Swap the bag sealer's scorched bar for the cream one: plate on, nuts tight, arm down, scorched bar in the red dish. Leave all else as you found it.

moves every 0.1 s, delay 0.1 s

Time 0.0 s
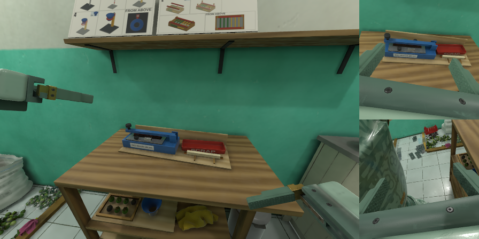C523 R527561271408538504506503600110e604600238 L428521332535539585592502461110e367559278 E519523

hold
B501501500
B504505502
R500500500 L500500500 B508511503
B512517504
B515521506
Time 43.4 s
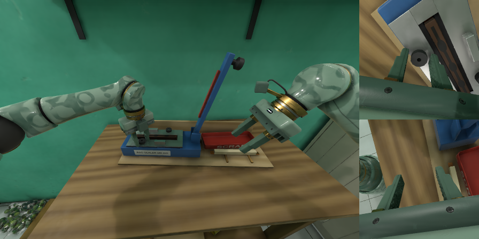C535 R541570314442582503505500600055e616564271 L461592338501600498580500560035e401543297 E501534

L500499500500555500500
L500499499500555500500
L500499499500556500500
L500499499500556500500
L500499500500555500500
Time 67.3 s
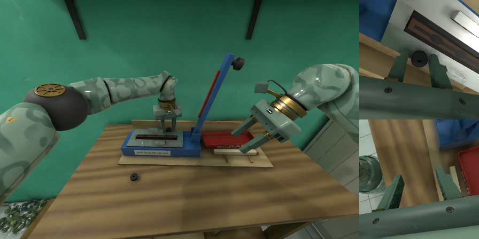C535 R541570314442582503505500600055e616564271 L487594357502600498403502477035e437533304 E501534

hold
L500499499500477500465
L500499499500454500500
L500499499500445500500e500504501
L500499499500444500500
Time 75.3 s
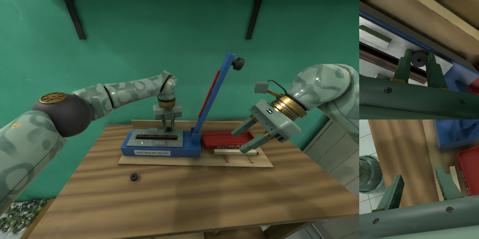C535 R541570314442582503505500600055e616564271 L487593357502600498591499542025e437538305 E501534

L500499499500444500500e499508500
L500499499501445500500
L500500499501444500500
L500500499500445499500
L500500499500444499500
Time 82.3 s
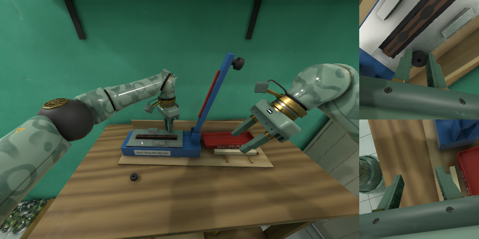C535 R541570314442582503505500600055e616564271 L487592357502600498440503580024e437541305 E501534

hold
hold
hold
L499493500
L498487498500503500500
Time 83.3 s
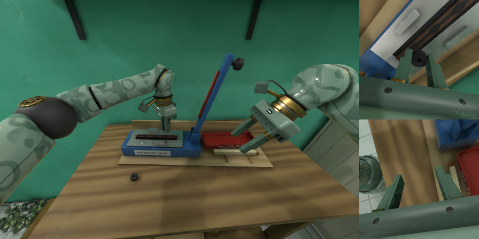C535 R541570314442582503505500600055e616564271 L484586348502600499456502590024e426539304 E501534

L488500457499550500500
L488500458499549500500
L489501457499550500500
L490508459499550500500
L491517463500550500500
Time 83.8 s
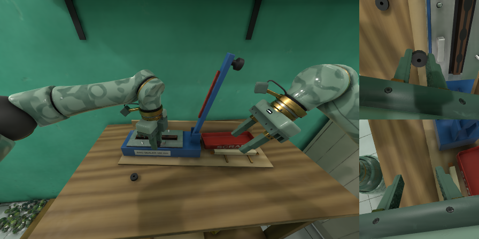C535 R541570314442582503505500600055e616564271 L477586326502600499545500589024e409537300 E501534

L494527471500550500500
L498534480500549500500
L500537486500549500500
L500535490500546500500
L500527494500529499500
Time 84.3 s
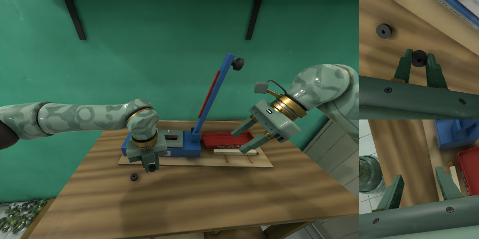C535 R541570314442582503505500600055e616564271 L474601312501600498599499517024e402541298 E501534

L500519497500510499500
L499513498
L500509499
hold
L500501500
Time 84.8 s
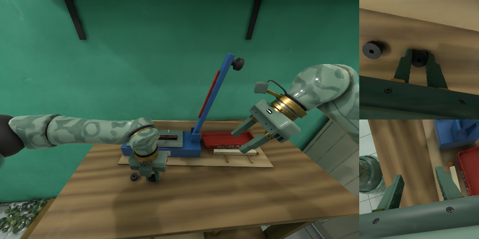C535 R541570314442582503505500600055e616564271 L474612310502600498600498491024e402546298 E501534

hold
hold
L500501500500500500510
hold
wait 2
L500493500
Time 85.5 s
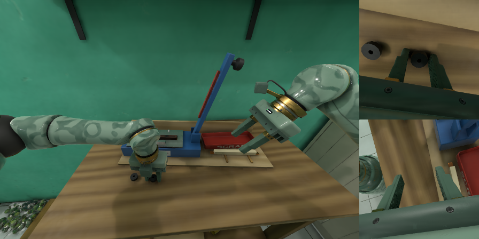C535 R541570314442582503505500600055e616564271 L474612311502600498600498491034e402546298 E501534

L500481500
L501469502502509496500
L503461506505525490500
L504460509509536486500
L504464512511539485500
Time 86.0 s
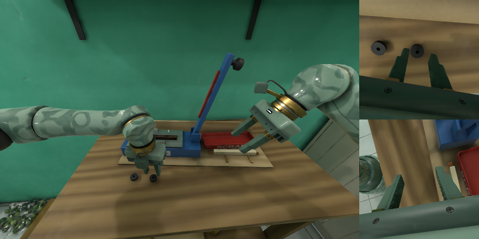C535 R541570314442582503505500600055e616564271 L475598313512599502594489467034e396539294 E501534

L505470517512540485500
L506477524512539485500
L506484532512539485500
L505491539512539485500
L505496538513538486500
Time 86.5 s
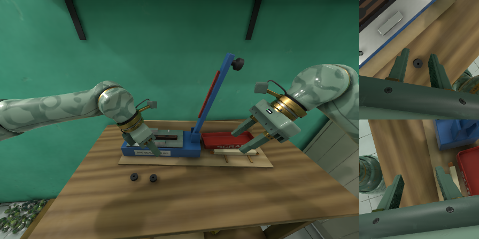C535 R541570314442582503505500600055e616564271 L478585326543590502542482411034e391542291 E501534

L505498532516537488500
L503498520514528492500
L501499508507513496500
hold
hold
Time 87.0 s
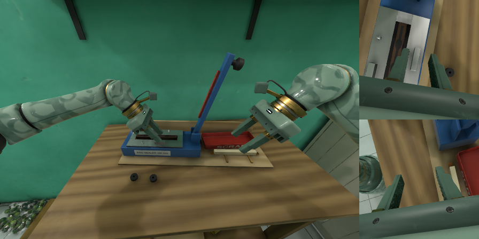C535 R541570314442582503505500600055e616564271 L479584338557582495495498400034e393546293 E501534

hold
L499508500
L497516501501500501500
L497518501
L499515500
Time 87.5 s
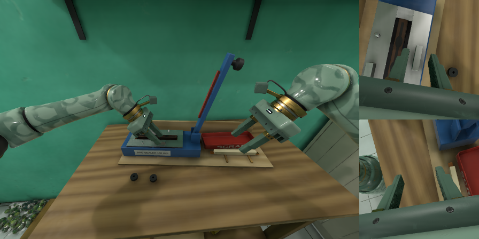C535 R541570314442582503505500600055e616564271 L479588338557582496495499400034e393548293 E501534

L500509499
hold
hold
hold
R500500499500500500477 L500499499500500500466
hold
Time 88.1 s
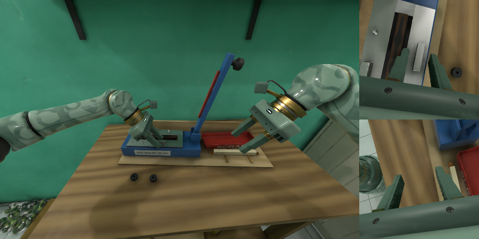C535 R541570314442582503505500600055e616564271 L479592338557582496495499400034e393550293 E501534

hold
hold
R500499500 L500496500
L500489500
L498482499
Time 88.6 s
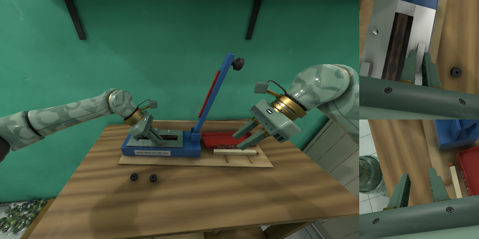C535 R541570314442582503505500600032e616564271 L479590338557582496495498400011e393549293 E501534

L495477497
R492500499 L484480491
R477502500500500499500 L467488483
R462504501 L455497476500500499500
R453505502500500498500 L452500474
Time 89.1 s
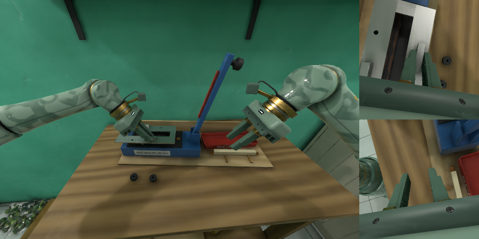C535 R535571315443582503505500600032e613565274 L468583333557582496495499400011e386546288 E501534

R450505502 L453501473
R449505502500500499500e461504528 L452501473
R448505501500500499500e458504526 L452500473
R448505501500500498500e457501523 L452500473
R449506504 L452501473
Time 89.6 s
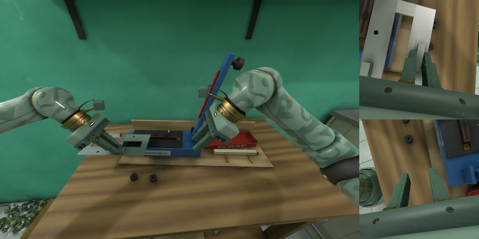C535 R507574317446584502505501600032e594566289 L443583319557582497495499400011e368547267 E501534

R450506507501500499500 L452501473
R452507513501500499500 L459509477
R454507520 L471524483499501500500
R457508528500501500500 L483533489
R463509534 L493530495
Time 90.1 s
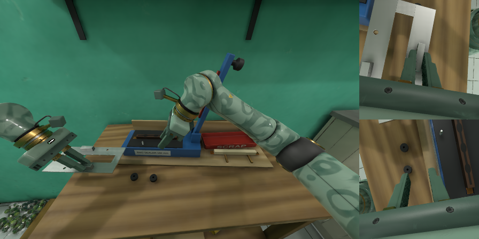C535 R479579327448585502505501600032e566563299 L421593308558581495494499400011e360548245 E501534

R468508538501500500500e458492504 L499520498
R471508542e456490501 L500509499
R474508540
R480507533
R487504523
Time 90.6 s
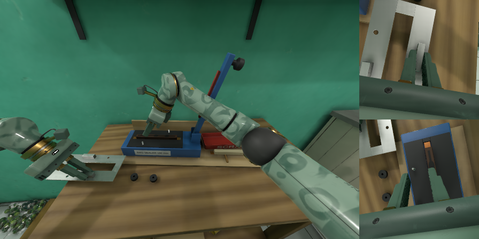C535 R465583345449586502505501600032e548558300 L421598308557582495494498400011e360549245 E501534

hold
hold
hold
hold
R500506500
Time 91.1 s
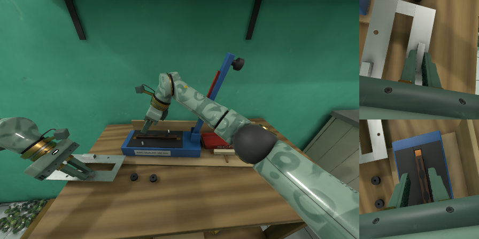C535 R463584350448585503505500600032e541555299 L421598308557582495494498400011e359549245 E501534

R501513501
R501516501
R501515500499501500500
R501515500
R501514500
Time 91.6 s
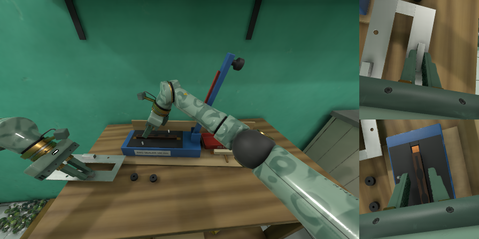C535 R463591350448586502506501600032e541559299 L421598308557582495494498400011e359549245 E501534

R501509500
hold
hold
R500499499
R500499499500500500468
hold
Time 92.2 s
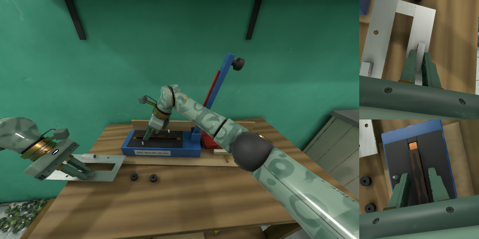C535 R463595350448586502506501600032e541561299 L421598308558582495494498400011e359549245 E501534

hold
hold
R500498500
R500492499
R501484498
R502477495
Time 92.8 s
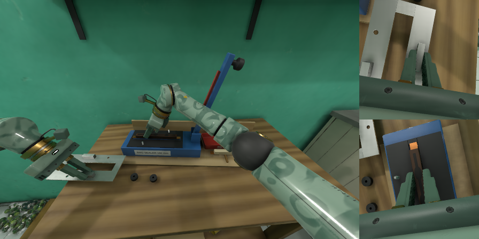C535 R463591350448585502506501600015e541559299 L421598308558582495494498400011e359549245 E501534

R505474490
R511480475
R517488460e535516502
R522493453e537520500
R525494454e537517498
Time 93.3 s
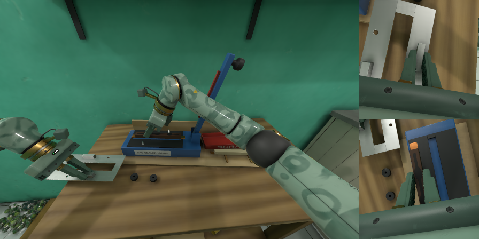C535 R468583337448585503506500600015e551560300 L421598308558582495494498400011e359549245 E501534

R532497460
R540500467
R546503478
R550505487
R551506492e545510484
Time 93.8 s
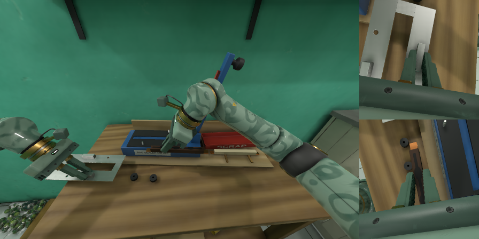C535 R491583319448585503506501600015e579568295 L421598308558582495494499400011e359549244 E501534

R551507495e543509481
R552507496500500499500e543507478
R552507496
R552508496
R552508497
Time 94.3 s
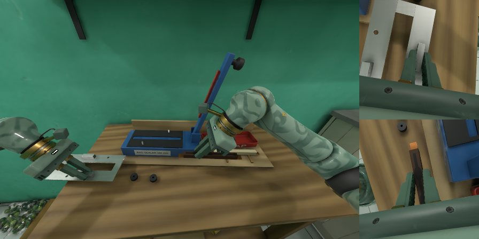C535 R515586317448586503506500600015e597572286 L421598308558582495494499400011e359549244 E501534

R553507500500499500500
R551507506
R545509518501498500500
R537509531501498499500
R523507542502498499500 L500499500
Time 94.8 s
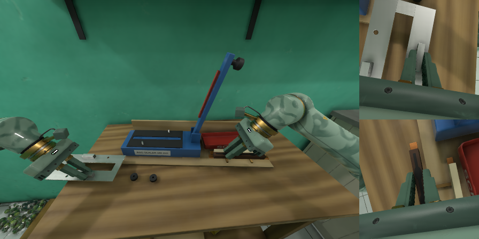C535 R543591323448585502504500600015e615569271 L421598308557582496494499400011e359549245 E501534

R512505548502497499500
R504505550502497499500
R500505550503497500500
R499504543503498500500
R499502533502498499500e476495518
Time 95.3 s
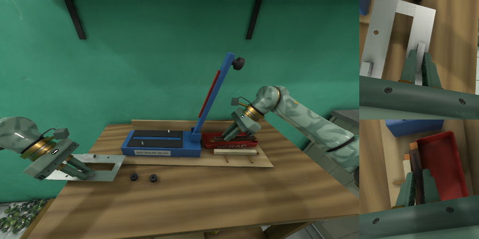C535 R547594346448585501498497600015e606565281 L421598308557582495494498400011e359549244 E501534

R500501519502499499500
hold
hold
hold
hold
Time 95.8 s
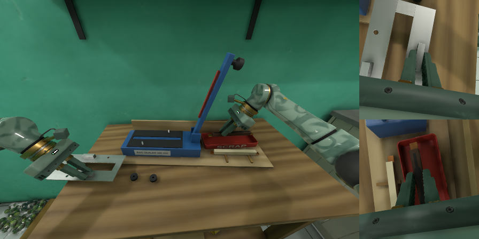C535 R547595353448586503497495600015e600564286 L421598308557582495494498400011e359549245 E501534

hold
R499504499
R499510500
R500514500
R500515500
R500516499
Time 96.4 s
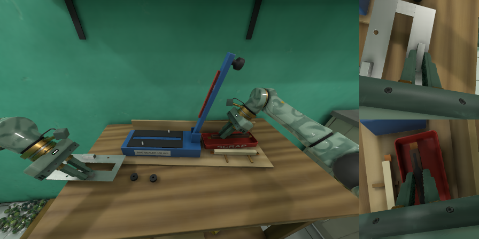C535 R547599353448586502497495600015e599566286 L421598308557582495494498400011e359549244 E501534

R500516499
R500514500500499500500
R500511500
hold
R500501499
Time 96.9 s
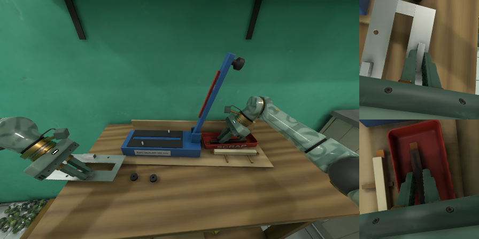C535 R547607354448585502496495600015e599570285 L421598308557582495494499400011e359549245 E501534

hold
hold
R500501499500500500512
hold
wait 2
R500491499
